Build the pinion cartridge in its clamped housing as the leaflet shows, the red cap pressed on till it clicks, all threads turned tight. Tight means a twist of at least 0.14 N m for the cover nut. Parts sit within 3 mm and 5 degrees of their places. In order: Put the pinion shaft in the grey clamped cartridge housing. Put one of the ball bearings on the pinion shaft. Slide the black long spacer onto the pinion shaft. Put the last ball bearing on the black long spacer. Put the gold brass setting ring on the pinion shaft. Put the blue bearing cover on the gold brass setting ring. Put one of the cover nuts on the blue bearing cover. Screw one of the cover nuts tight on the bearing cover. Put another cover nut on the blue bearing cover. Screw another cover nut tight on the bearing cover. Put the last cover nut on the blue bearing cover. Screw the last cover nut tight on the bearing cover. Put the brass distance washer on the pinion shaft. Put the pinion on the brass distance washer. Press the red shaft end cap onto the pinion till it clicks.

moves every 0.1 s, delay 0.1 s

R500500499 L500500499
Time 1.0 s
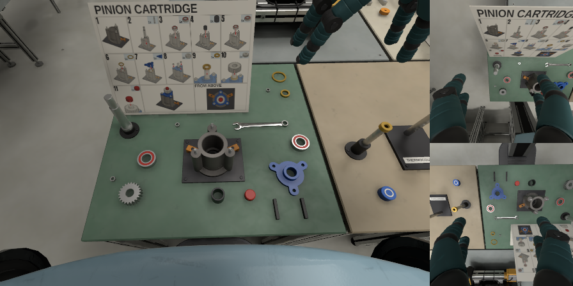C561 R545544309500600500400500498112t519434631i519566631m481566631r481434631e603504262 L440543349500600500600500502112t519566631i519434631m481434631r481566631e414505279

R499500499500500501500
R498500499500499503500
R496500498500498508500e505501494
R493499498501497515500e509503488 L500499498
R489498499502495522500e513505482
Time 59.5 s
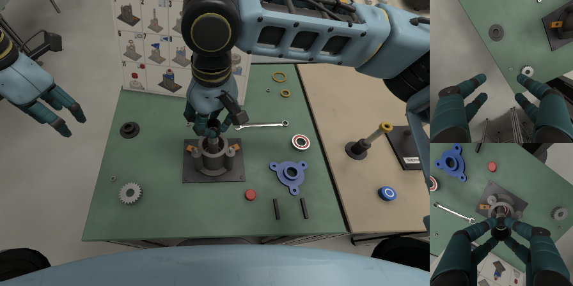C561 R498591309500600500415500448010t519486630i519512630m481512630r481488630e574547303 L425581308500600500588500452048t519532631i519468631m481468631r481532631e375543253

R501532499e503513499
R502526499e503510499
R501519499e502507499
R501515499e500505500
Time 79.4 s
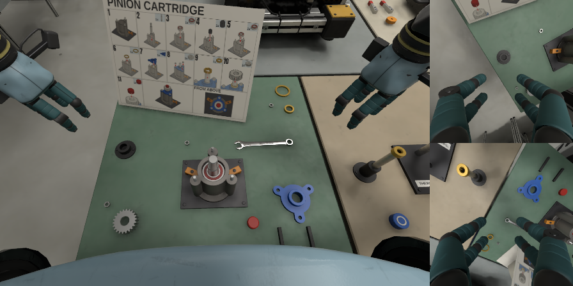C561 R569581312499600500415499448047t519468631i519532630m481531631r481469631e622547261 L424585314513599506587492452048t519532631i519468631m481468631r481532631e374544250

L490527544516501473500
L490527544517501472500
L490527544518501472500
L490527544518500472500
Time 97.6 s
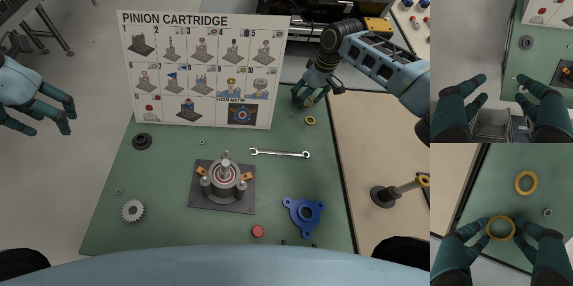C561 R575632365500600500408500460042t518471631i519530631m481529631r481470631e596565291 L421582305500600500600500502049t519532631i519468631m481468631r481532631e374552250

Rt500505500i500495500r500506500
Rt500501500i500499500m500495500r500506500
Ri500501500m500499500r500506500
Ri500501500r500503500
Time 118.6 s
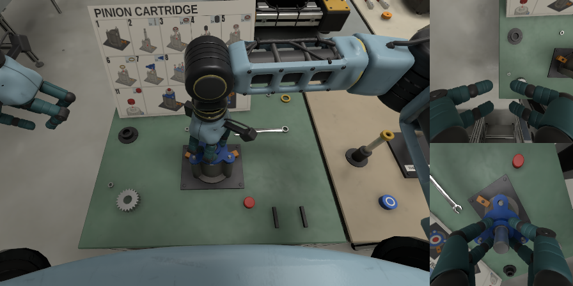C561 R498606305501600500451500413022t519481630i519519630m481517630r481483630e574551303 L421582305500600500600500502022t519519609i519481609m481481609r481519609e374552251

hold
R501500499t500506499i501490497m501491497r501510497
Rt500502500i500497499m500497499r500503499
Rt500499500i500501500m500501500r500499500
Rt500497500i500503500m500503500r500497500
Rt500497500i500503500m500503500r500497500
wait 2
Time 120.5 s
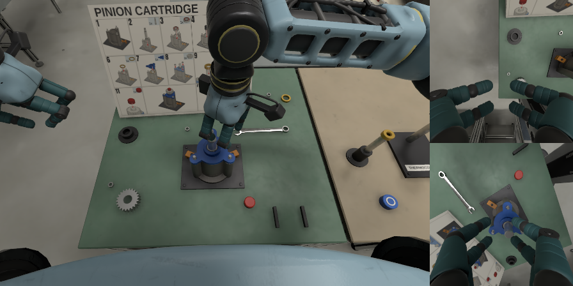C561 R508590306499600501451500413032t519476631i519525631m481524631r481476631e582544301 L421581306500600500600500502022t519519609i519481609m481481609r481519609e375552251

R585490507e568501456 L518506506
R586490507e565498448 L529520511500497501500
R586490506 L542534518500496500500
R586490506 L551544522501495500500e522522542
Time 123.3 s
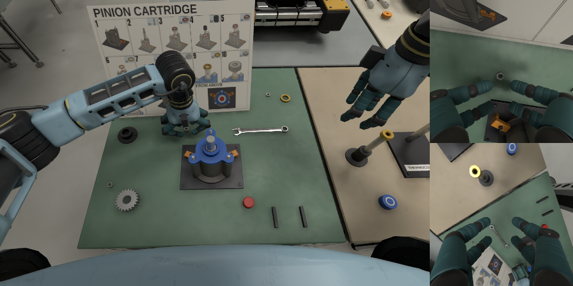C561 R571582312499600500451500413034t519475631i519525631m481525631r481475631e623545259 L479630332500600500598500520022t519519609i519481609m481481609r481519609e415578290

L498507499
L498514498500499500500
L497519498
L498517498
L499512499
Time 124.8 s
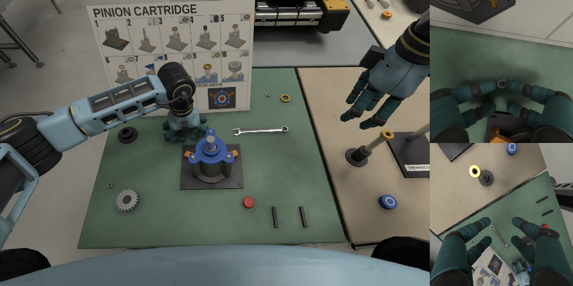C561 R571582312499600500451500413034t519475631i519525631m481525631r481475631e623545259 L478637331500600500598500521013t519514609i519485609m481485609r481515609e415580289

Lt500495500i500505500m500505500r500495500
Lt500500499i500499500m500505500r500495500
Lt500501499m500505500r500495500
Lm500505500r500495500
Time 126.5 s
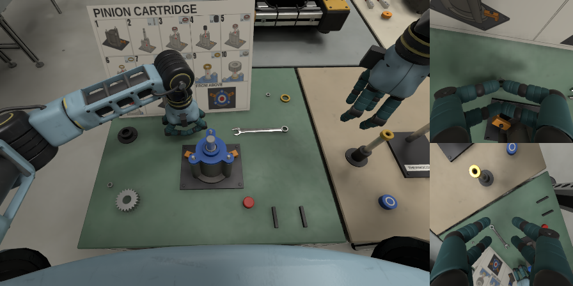C561 R571582312499600500451500413034t519475631i519525631m481525631r481475631e623545259 L479630331500600500598500521003t519509609i519490609m481494608r481506607e414577290

hold
hold
hold
L500487499
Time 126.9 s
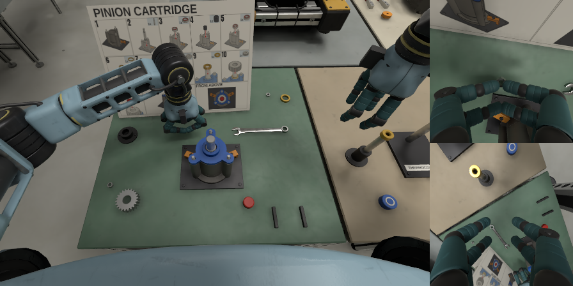C561 R571582312499600500451500413034t519475631i519525631m481525631r481475631e623546259 L478626331500600500598500521003t519509608i519490609m481495608r481506608e414576291

L500474499500499500500
L503453496500495500500
L506440492500489500500e501466513
L515433485500477500500e503453516
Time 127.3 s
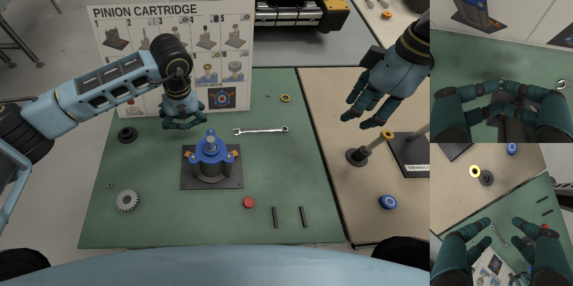C561 R571582312499600500451500413034t519475631i519525631m481525631r481475631e623545258 L479619331500600500597500522003t519509608i519490609m481495608r481506608e414573292

L522436478500466500500e507444517
L529451472499456500500e512454514
L532466469499450500500e518461512
L533480467499447500500e522473510
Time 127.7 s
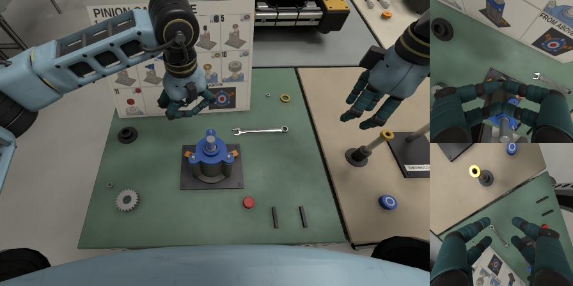C561 R571582312499600500451500413034t519475631i519525631m481525631r481475631e623546259 L484601327500600501589500546003t519509608i519490609m481495608r481506608e415558297

L534488467499447500500
L534492467499447500500
L534493467499447499500
L534495467500447499500
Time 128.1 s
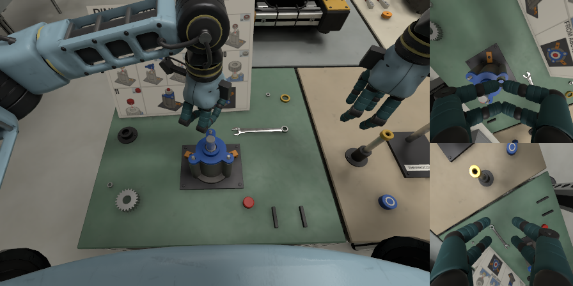C561 R571582312499600500451500413034t519475631i519525631m481525631r481475631e623546259 L495594316499600501548500588003t519509608i519490609m481495608r481506608e423551300

L533498467500448499500
L528512471500455500500
L522525477500464500500
L514533485499477499500
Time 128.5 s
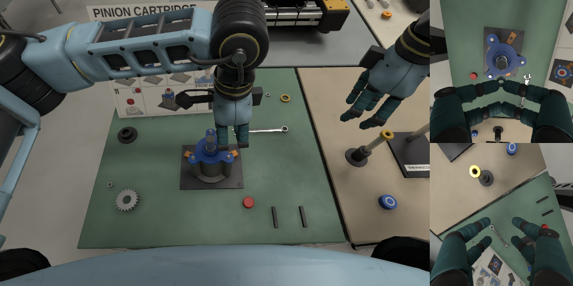C561 R570582312499600500451500413034t519475631i519525631m481525631r481475631e623545259 L507593305499600501484499599003t519509608i519490609m481495608r481506608e432550302

L506532492499488499500
L502522496
L499511498
hold
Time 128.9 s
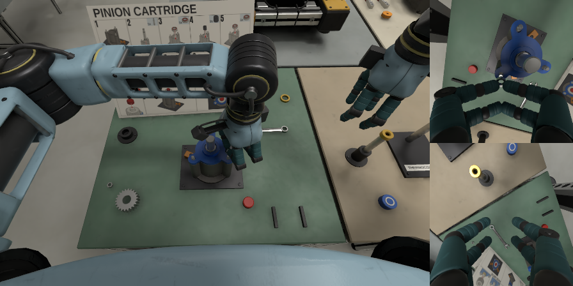C561 R570582312499600500451500413034t519475631i519525631m481525631r481475631e623545259 L511603301500600499464500593003t519509608i519490609m481495608r481506608e435555301

hold
hold
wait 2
L500505499
L501511500
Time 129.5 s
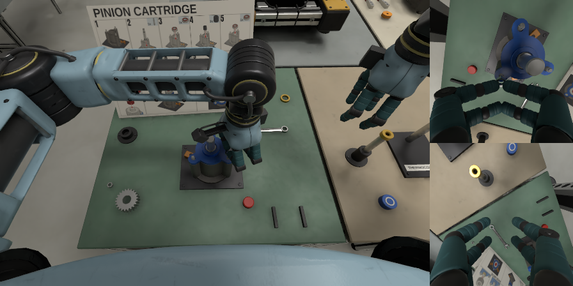C561 R570582312499600500451500413034t519475631i519525631m481525631r481475631e623545259 L511604301500600500464500593003t519509608i519490609m481495608r481506608e435556301

L501514500
L500512500
L500508499501504500500
L500504497501510500500
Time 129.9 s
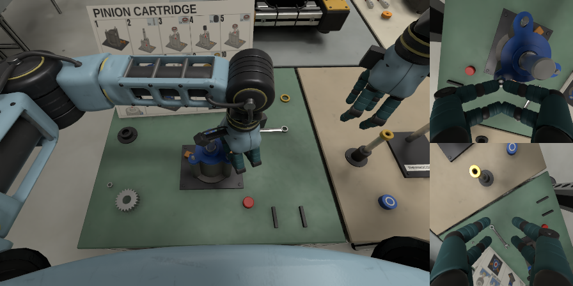C561 R570582312499600500451500413034t519475631i519525631m481525631r481475631e623545259 L512608301500600499464501593003t519509608i519490609m481495608r481506608e435557301

L500501495501525500500
L500500493500539500500
L499500491500552500500
L498500490500560500500
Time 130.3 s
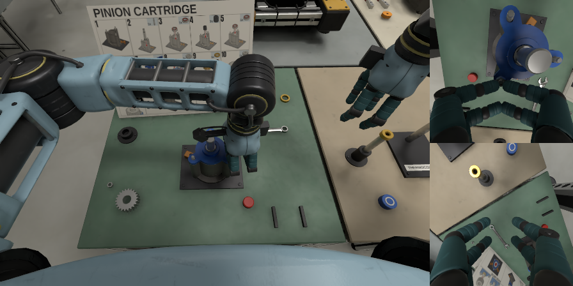C561 R570582312499600500451500413034t519475631i519525631m481525631r481475631e623546259 L512609300500600500493500600003t519509608i519490609m481495608r481506608e436557301

L495500489500565500500
L494500490500567500500
L492500491500567500500
L490500493500567500500
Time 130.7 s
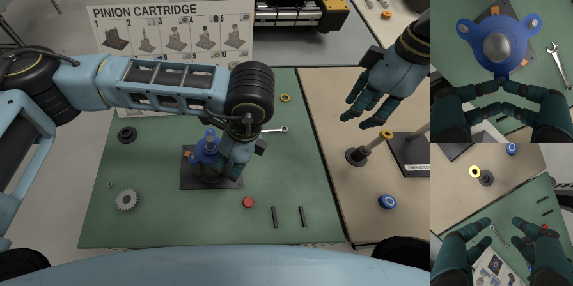C561 R570582312499600500451500413034t519475631i519525631m481525631r481475631e622546259 L511609297500600500554500584003t519509608i519490609m481495608r481506608e435556302

L489500495500567500500
L489500497499564500500
L491500499499546500500
hold
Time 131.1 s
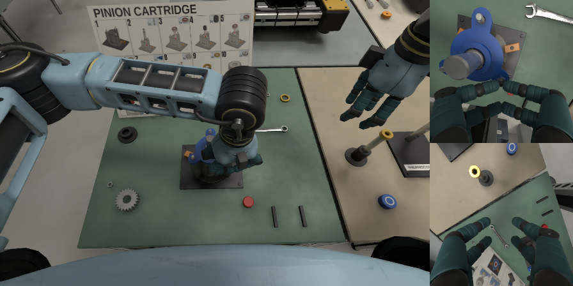C561 R570582312499600500451500413034t519475631i519525631m481525631r481475631e623546259 L508609295500600501599500516003t519509608i519490609m481495608r481506608e432554302

L497500501500509500500
hold
L499500501
hold
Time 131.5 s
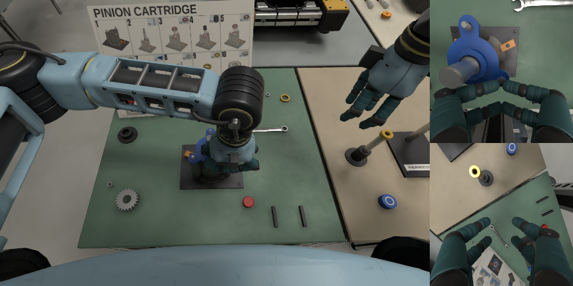C561 R570582312499600500451500413034t519475631i519525631m481525631r481475631e623546259 L507609295500600500600500501003t519509608i519490609m481495608r481506608e431554302

L499500501500498500500t500498499i500504497m500503498r500497498
L500500501500496500500t500501500i500501500m500499500r500499500
L503500501500483500500t500502500i500498500m500498500r500502500
L506500501500462499500t500505500i500495500m500496500r500504500
L509500502500443499500t500504500r500504499
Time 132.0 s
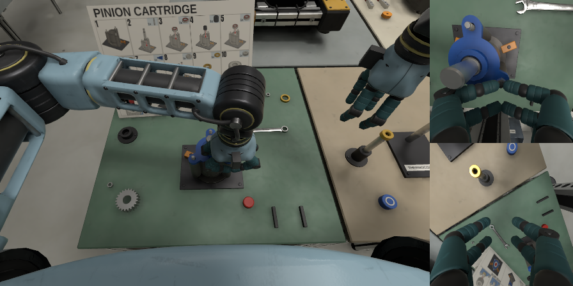C561 R570582312499600500451500413034t519475631i519525631m481525631r481475631e623546259 L508609295500600500599500511005t519510608i519489609m481493609r481507609e432554301

L509500503500433500500t500502500m500496500r500505500
L508499505500429500500t500501500i500499500m500495500
L506499508500428500500i500501500r500503501
L504499509500428500500i500501500
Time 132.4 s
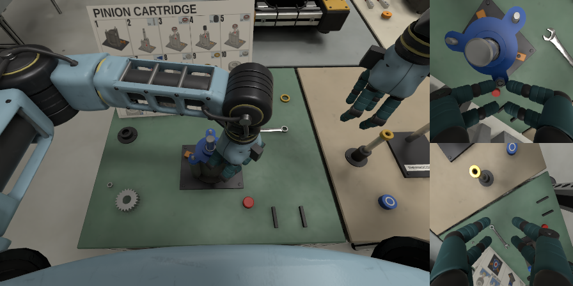C561 R570582312499600500451500413034t519475631i519525631m481525631r481475631e623545259 L511609297500600500565500576012t519514608i519485609m481488609r481512608e434555301

L502500510500428500500
L500500510501428500500
L498500510501428500500
L497500508501441500500
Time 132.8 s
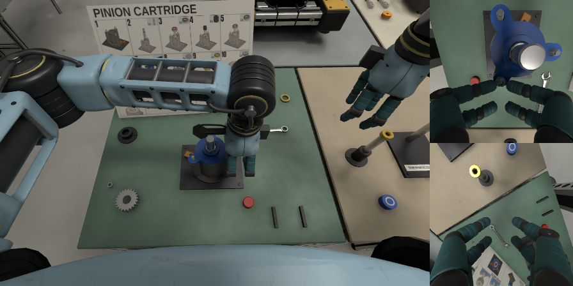C561 R570582312499600500451500413034t519475631i519525631m481525631r481475631e623545259 L512609300500600500489500599012t519514609i519486609m481486609r481513609e436557301

L497500505500463499500
L498499502500483500500
L499499500
hold
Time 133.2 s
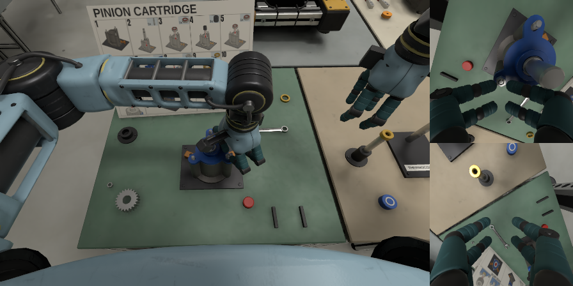C561 R570582312499600500451500413034t519475631i519525631m481525631r481475631e623545259 L511609302500600500449500586012t519514609i519486609m481486609r481513609e435558301

hold
L499500499500502499500t500496500i500505500m500505500r500495500
L499500498500503499500
L499500498500504500500t500496500i500505500r500495500
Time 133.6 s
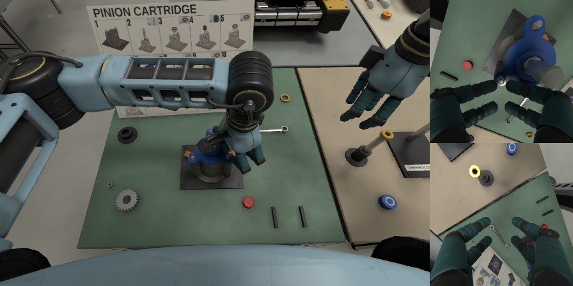C561 R570582312499600500451500413034t519475631i519525631m481525631r481475631e623545259 L512609302500600500449500586008t519512609i519488609m481488609r481512609e435558301

L499499498500505500500t500496500i500499500m500505500r500495500
L500500499500505500500t500500501i500499500m500505500r500495500
L500500498500509500500i500501500m500503500r500498500
L501500495500526500500t500496497i500508495m500505495r500494495
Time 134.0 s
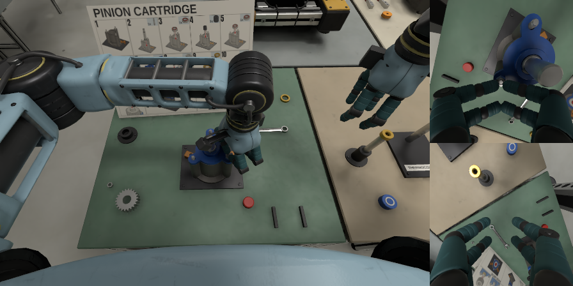C561 R570582312499600500451500413034t519475631i519525631m481525631r481475631e623545259 L512609302500600500454500589004t519509609i519489609m481493609r481507609e435558301

L501500491501546500500t500491493i500515489m500512489r500487488
L500500489500561500500t500488490i500519484m500516484r500483484
L498500488500567500500m500515486
L496500489500569500500r500486486
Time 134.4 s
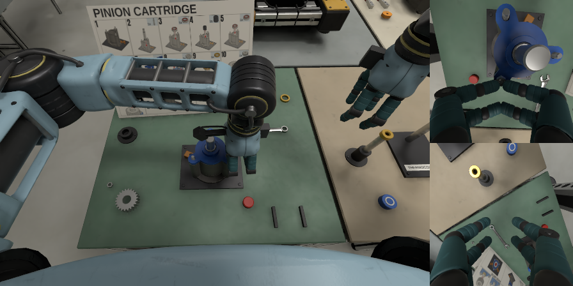C561 R570582312499600500451500413034t519475631i519525631m481525631r481475631e622546259 L512609300499600500502500600003t519509609i519490609m481495607r481504607e436557301

L494500490500570499500t500488490
L492500491500570500500
L491500493500571500500
L489500495500571500500
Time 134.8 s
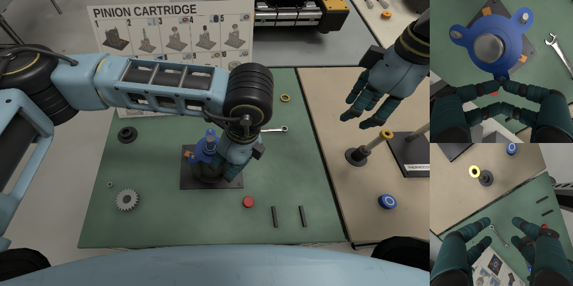C561 R570582312499600500451500413034t519475631i519525631m481525631r481475631e623546259 L511609297500600500566500575003t519509609i519490609m481495607r481504607e435555302

L489500497499567500500
L492500499499548500500
L495500501500526500500
L498500501
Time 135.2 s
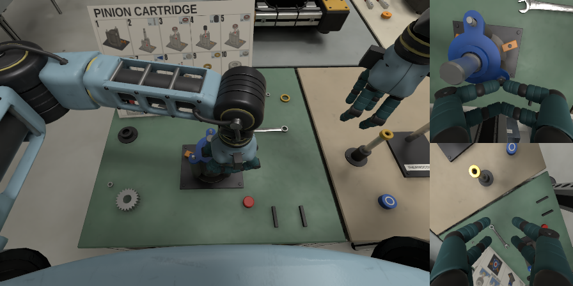C561 R570582312499600500451500413034t519475631i519525631m481525631r481475631e623546259 L508609295500600500599500510003t519509609i519490609m481495607r481504607e432554302

hold
hold
L500500501500497500500t500491493i500515488m500511490r500489490
L501500502500492500500t500497498i500506497m500504497r500496497
L504500502500473500500t500501500i500499500m500499500r500501500
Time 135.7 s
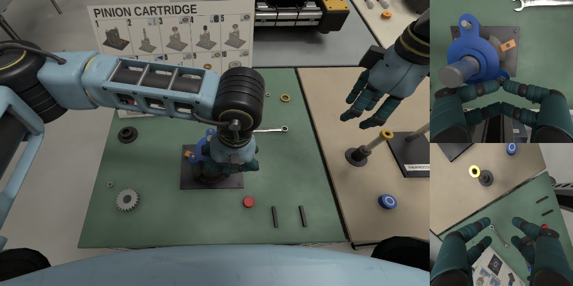C561 R571582312499600500451500413034t519475631i519525631m481525631r481475631e623546259 L508609295500600501600500502003t519509609i519490609m481495607r481504607e432554302

L507500504500452499500t500504500i500496500m500497500r500503500
L509500505500436499500t500505500i500495500m500496500r500504500
L509500505500430499500t500503500
L508500506500429500500i500497500
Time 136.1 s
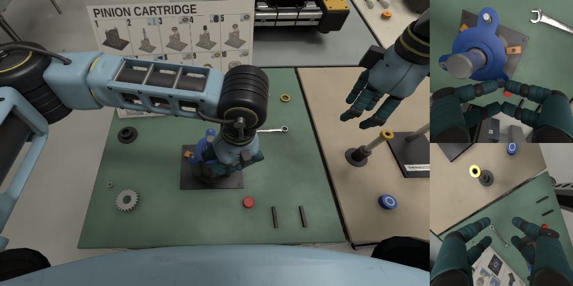C561 R570582312499600500451500413034t519475631i519525631m481525631r481475631e623546259 L509609296500600501594500534007t519511609i519488609m481492608r481507608e433554301

L506500507500428500500
L504500509500428500500i500501500m500497500r500504500
L501499510500428500500t500501500m500497501r500504501
L499499511500428500500m500497501r500504501
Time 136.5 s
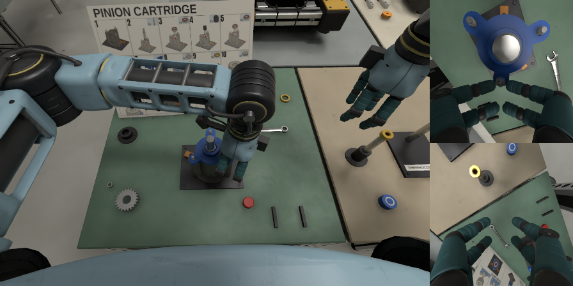C561 R570582312499600500451500413034t519475631i519525631m481525631r481475631e623545259 L512609298500600500539500592013t519513609i519485609m481490608r481509608e436556301

L497499510501432500500m500498501
L497500507501451500500
hold
hold
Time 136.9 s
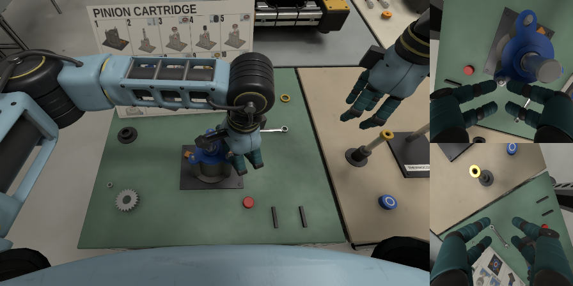C561 R570582312499600500451500413034t519475631i519525631m481525631r481475631e623545259 L512609302499600500456500590012t519514609i519486609m481487608r481513609e435557301

hold
hold
hold
L499499498500501500500t500495500i500505500m500504500r500495500
L499499498500503500500
